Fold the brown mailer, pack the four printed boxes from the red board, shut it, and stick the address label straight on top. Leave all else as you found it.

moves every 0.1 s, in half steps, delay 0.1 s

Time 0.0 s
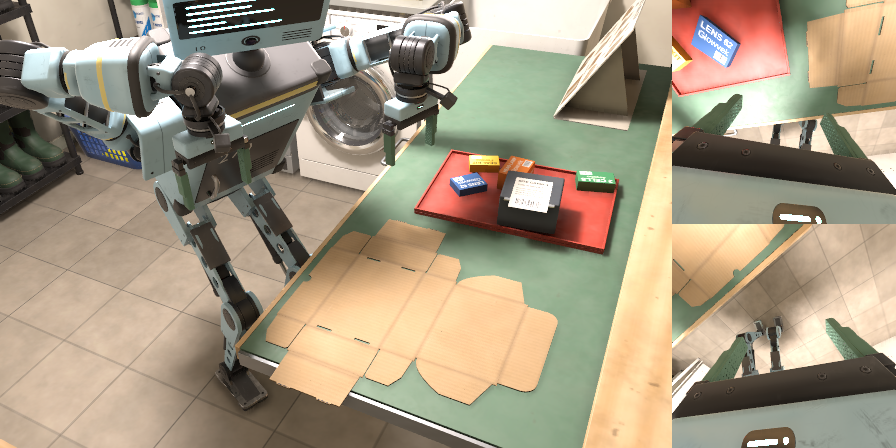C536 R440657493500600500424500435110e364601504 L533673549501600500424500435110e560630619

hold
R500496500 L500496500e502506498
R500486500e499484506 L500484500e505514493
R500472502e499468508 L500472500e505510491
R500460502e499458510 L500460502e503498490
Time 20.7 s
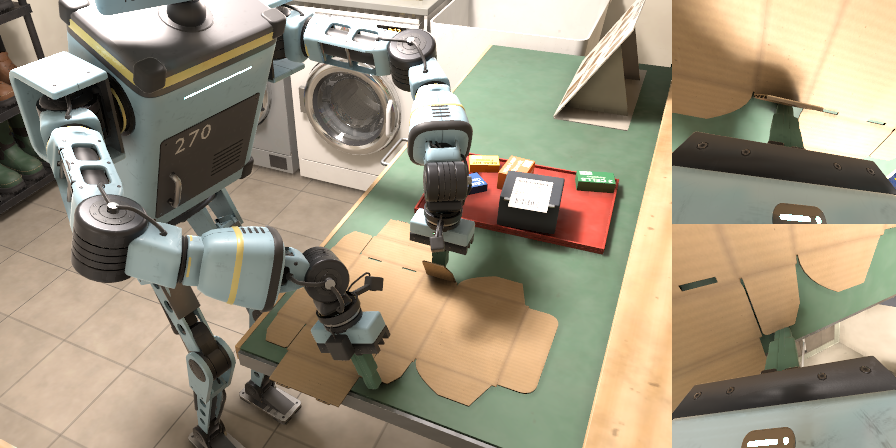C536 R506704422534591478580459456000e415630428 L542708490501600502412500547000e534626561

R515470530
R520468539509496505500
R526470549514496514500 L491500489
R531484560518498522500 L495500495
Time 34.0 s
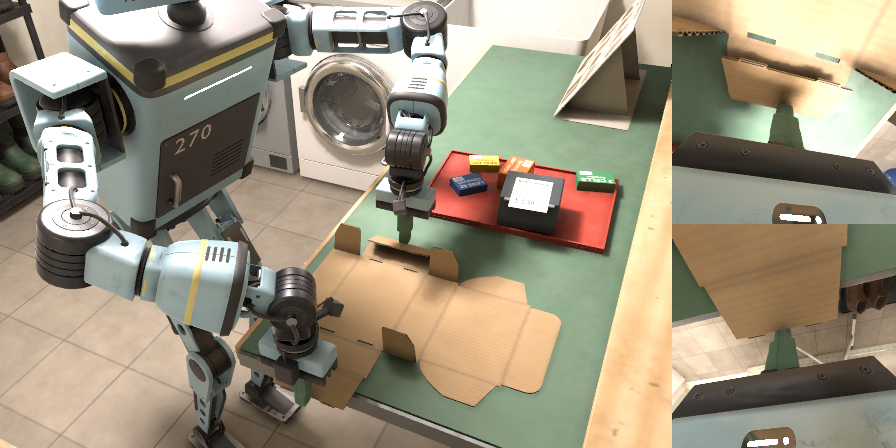C536 R476709417500600500588500452000e404629424 L527704514500600500411500545000e542619583

L492466483
R496500496 L485474472
R493500489 L480484461
L477496455
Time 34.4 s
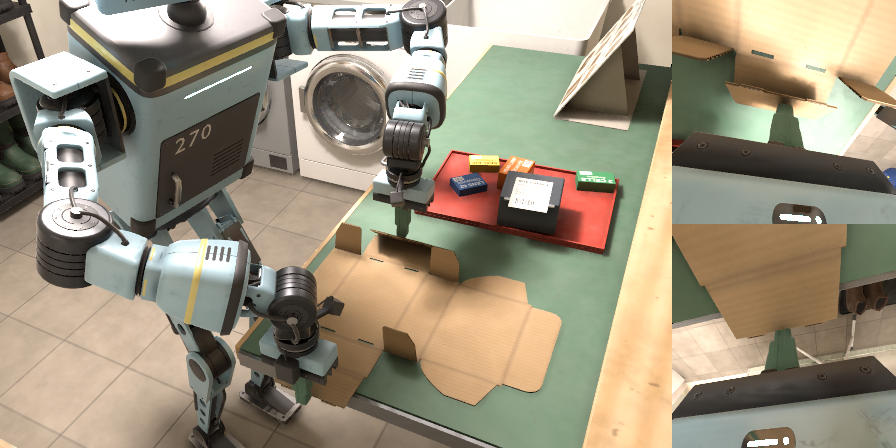C536 R476709416500600500588500452000e404629423 L524698508500600500411500545000e541617578

R498502496 L474502451e484502448
L476506451491500505500e488506464
R500500500 L481508457485500506500
L493524487496500502500
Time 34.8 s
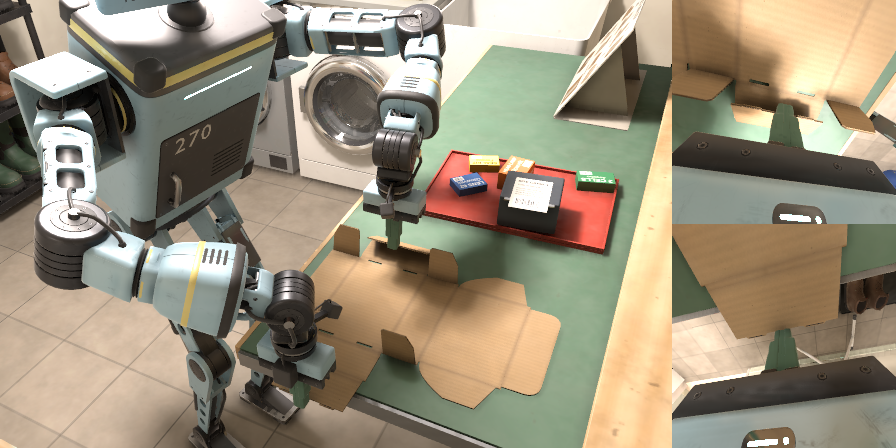C536 R475709416500600500588500452000e403629423 L520699499498600496411500545000e539618571

L508536517511500495500
L516530532511500495500
L518522534
L510520519
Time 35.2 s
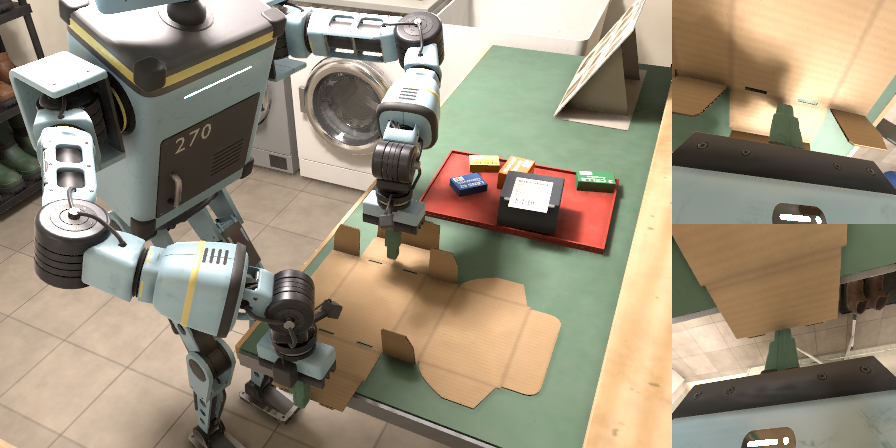C536 R475709416500600500588500452000e403629423 L522705503500600500411500545000e539621572

L498520498
R504500504 L487512476
R505500509500500498500 L484504468e488500466
R505498509494500485500e481490492 L489504477
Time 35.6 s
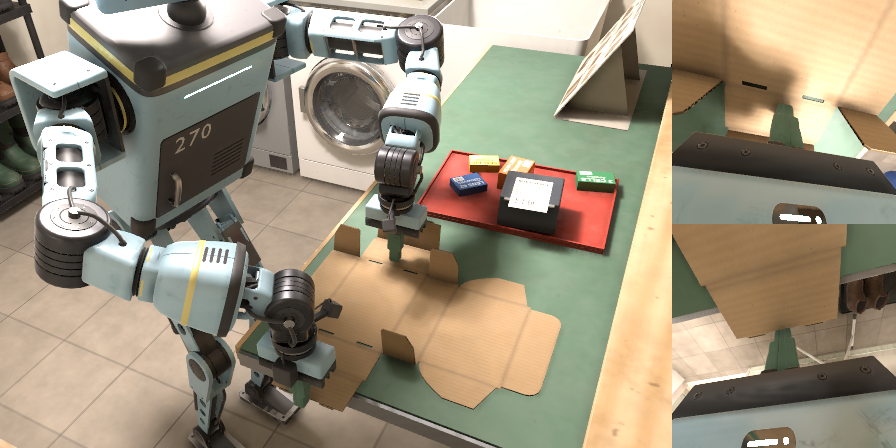C536 R476709417500600500588500452000e403629423 L520708500500600500411500545000e538623568

R503496506487500474500
R504494502484498468500
R502496502482498466500
R502498502484500466500
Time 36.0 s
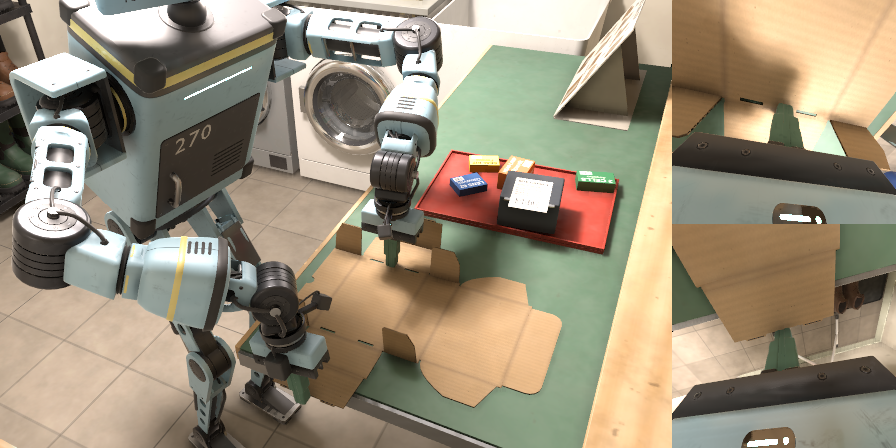C536 R476708417522597487585475454000e393628421 L520708499500600500411500545000e537622567

R502496504485500470500
R502486504490500481500
R505476507
R509466511
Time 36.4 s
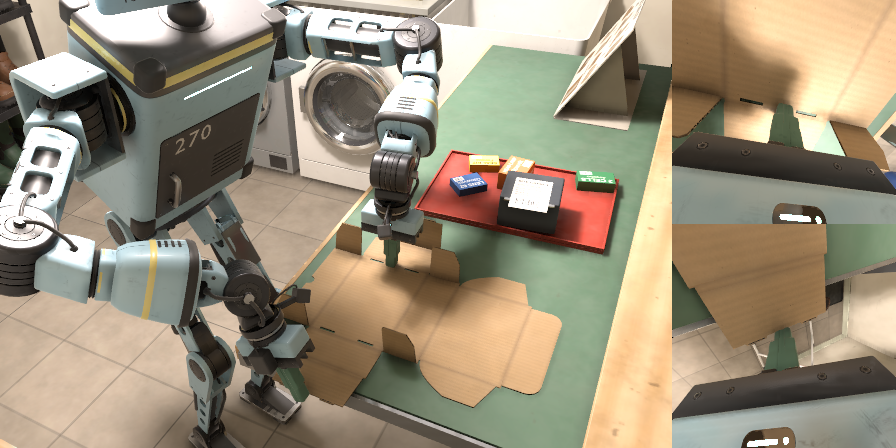C536 R476705417535591480580459456000e386628420 L520708499500600500411500545000e537623567

R512462520504498500500
R517468530509498511500
R522476537513498524500e560476507
R526490539519500530500e575480511
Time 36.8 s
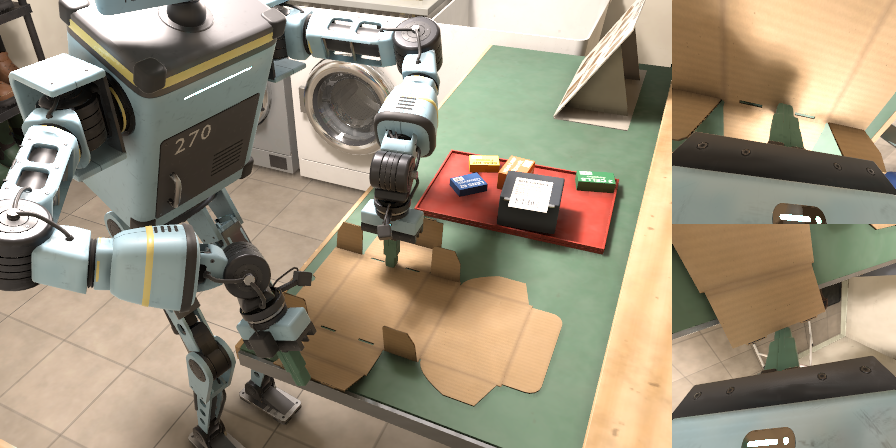C536 R478699421530594483582466455000e391624420 L519708499500600500411500545000e537622567

R523506541520500533500
R516530534517498530500
R515546528515498524500
R510546521512500518500
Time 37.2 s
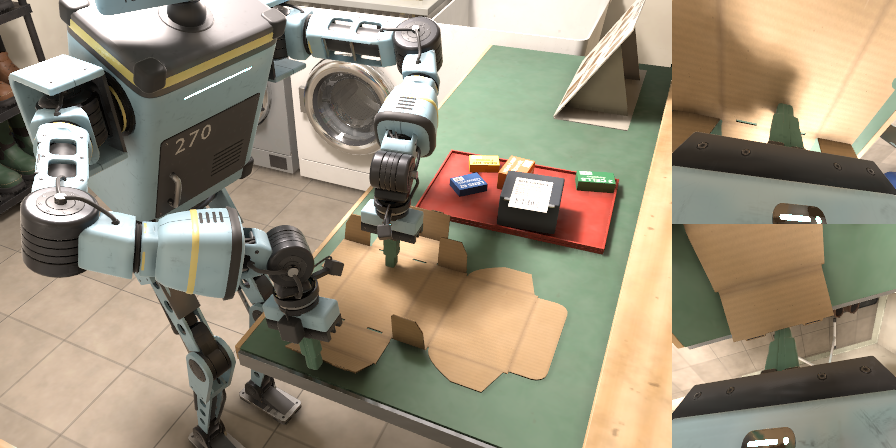C536 R482702428508600495587491452000e406626424 L519708499500600500411500545000e537623567

R512532522509500511500
R510510517505498507500
R507490513502498502500
R505478509
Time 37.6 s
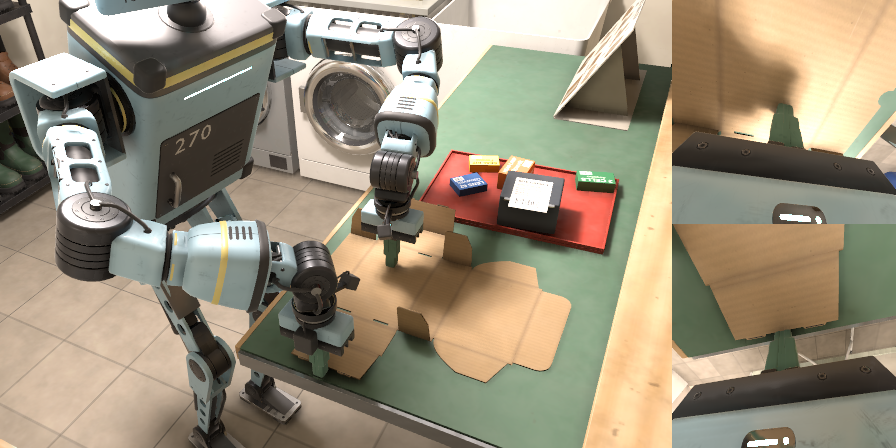C536 R483707431500600500588500452000e411628426 L519708499500600500411500545000e537623567

R505474509
R509468513
R512466520e508478503
R519474530 L503504506
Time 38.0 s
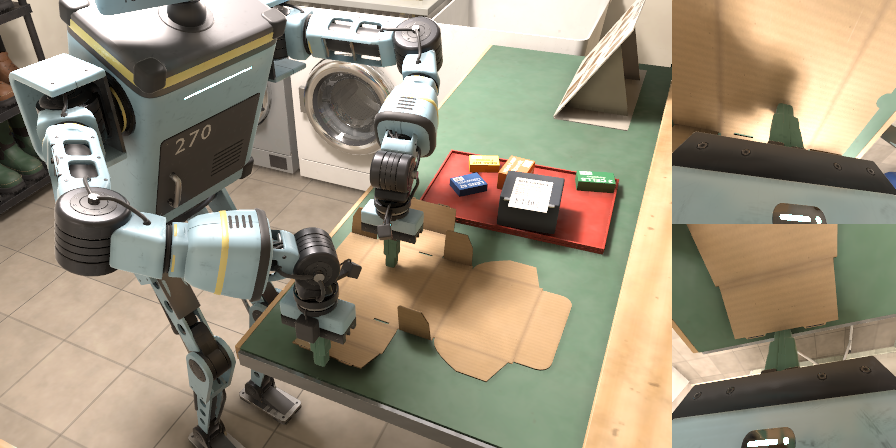C536 R485700433500600500588500452000e411624426 L519708499500600500411500545000e537622567

R523486541 L505504511
R527496547 L505504509
R528502552502500498500
R530508554509500495500
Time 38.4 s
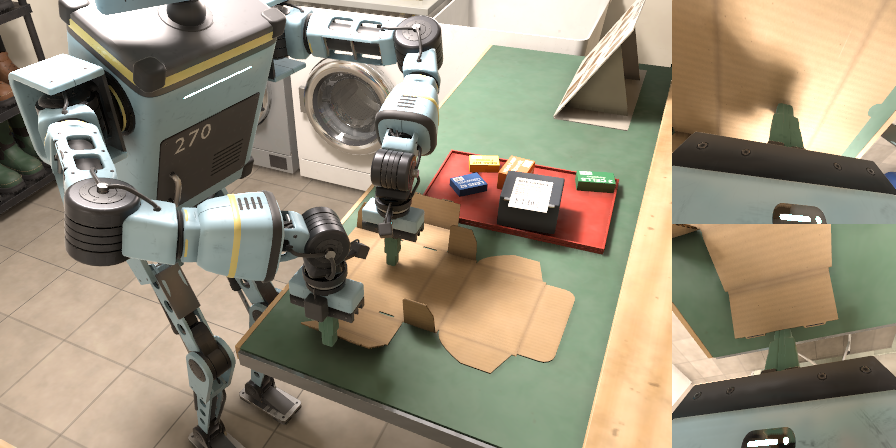C536 R489698441500600500588500452000e417624428 L520708500500600500411500545000e538622568

R526508549515500492500
R516506532513498493500
R506508515
R504504504502500500500
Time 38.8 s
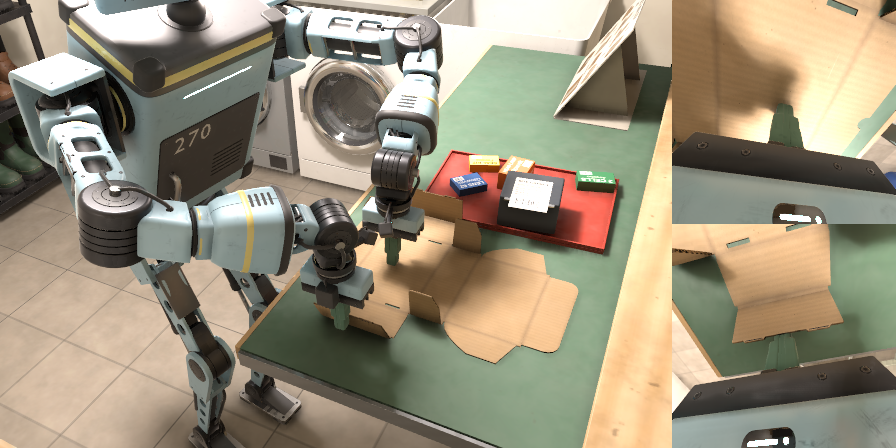C536 R493698448504600507588500452000e418626429 L520708500500600500411500545000e538622568

hold
hold
R478498461494500503500e483486490 L518476532
R453492424487500507500e464476482 L535448565
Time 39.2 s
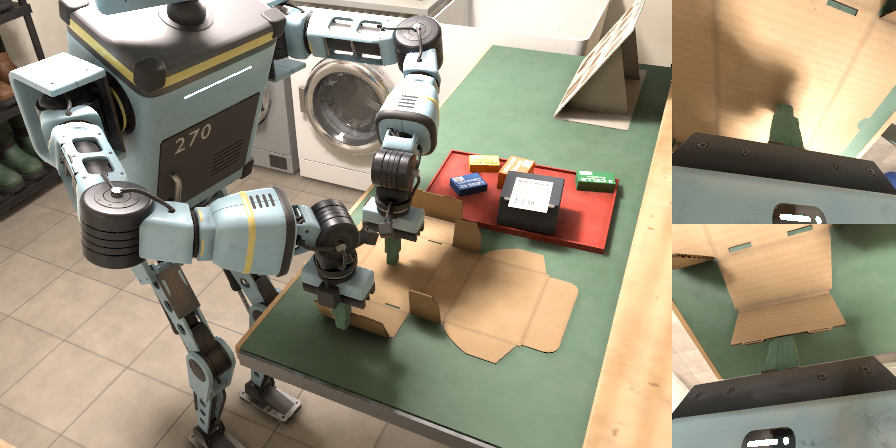C536 R492699446503600506588500452000e417625428 L521706503500600500411500545000e539621571

R433480424489500507500 L540432573
R420470446494500503500 L534428568
R415468486 L523420547
R419460521 L514404522
